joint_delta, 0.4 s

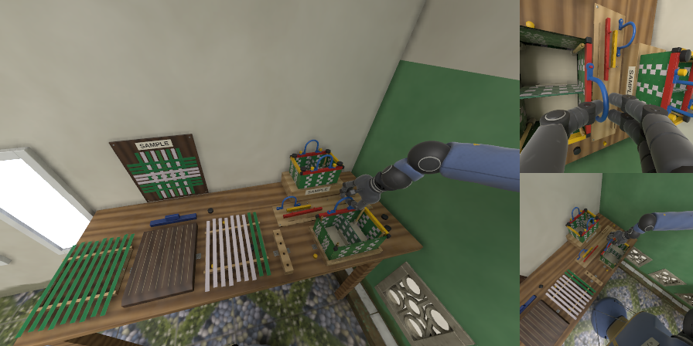R joints 108 72 -119 128 -54 -20 126, 679 -380 237, 46 13 -88, 85 21 48, 5, tips 0 -15 176, 15 12 178, -15 13 178. Torso joints 802. Base. Camera 140 -6 827, 76 3 -64, 4 -100 -1

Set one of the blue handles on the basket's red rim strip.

R500500500500500500500518t500490500i500511500m500510500
